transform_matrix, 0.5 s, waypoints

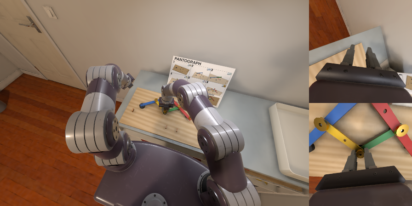R 455 97 57, 0 0 -100, 26 -97 0, 25. L 512 388 176, 56 24 -79, 77 -50 40, 36. Base. Head 19 57. Camera 9 25 837, 51 18 -84, 33 -95 0
right matrix: 0.967 0.255 0.001 0.455 0.255 -0.967 -0.001 0.097 0.000 0.002 -1.000 0.057; gripper: 0.025
left matrix: 0.299 0.771 0.562 0.512 0.832 -0.499 0.243 0.388 0.468 0.395 -0.791 0.176; gripper: 0.036
base: 0.000 0.000 0.000
head: 0.332 0.996

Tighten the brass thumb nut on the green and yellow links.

right matrix: 0.968 -0.250 -0.001 0.454 -0.250 -0.968 -0.002 0.098 0.000 0.002 -1.000 0.057; gripper: 0.000
left matrix: 0.299 0.771 0.562 0.512 0.831 -0.500 0.243 0.388 0.468 0.395 -0.790 0.176
